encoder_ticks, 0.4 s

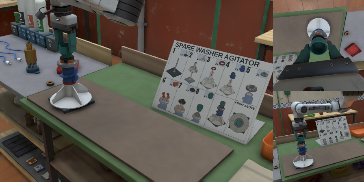R joints 31 66 -104 131 63 -96 96, 663 202 248, 0 0 -100, -11 99 0, 59. Torso joints 615. Base. Camera 39 -763 635, 64 62 -46, 69 -72 1
2399,2797,861,3542,2760,958,3139,59,615,0,0,2048

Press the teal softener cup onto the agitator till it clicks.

2396,2798,864,3542,2763,956,3140,63,615,0,0,2048
